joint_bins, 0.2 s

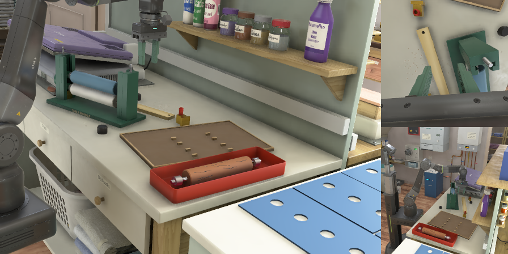R joints -9 30 56 0 94 -81, 601 22 202, 0 0 -100, -100 0 0, 44. Torso joints 354. Camera -444 -1162 570, 69 64 -35, 70 -71 7

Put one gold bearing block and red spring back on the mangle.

142 142 125 128 117 122 101 128
